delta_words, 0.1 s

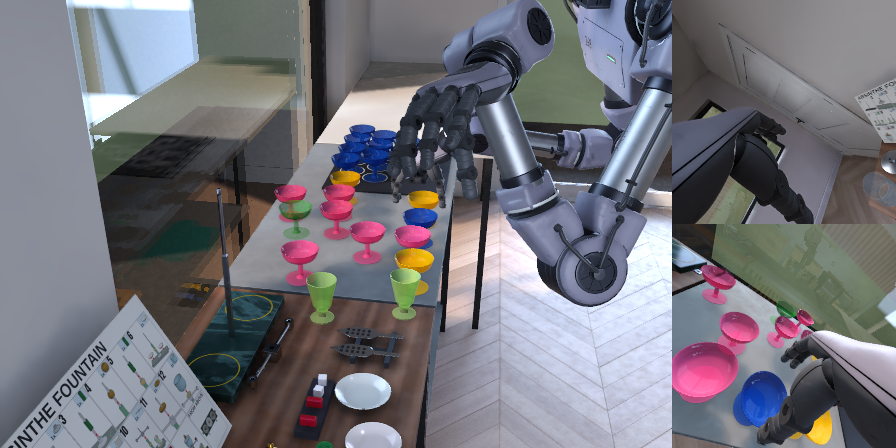R 179 654 1467, 0 100 0, -93 0 38, 89, tips 15 -6 124, 25 98 125, 5 99 125, -11 40 66, -27 38 59. L 104 286 697, -11 81 -57, 69 48 54, 96, tips 15 12 123, 26 -105 124, 5 -106 125, -16 -106 122, -40 -102 103. Base. Camera 762, -1 44 90, 100 1 0

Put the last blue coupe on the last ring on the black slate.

R right 4 down 1 near 7 tipaway 0t500500500i500499500m500500500r500500500l500500500 L away 1 tipaway 0 B500500500
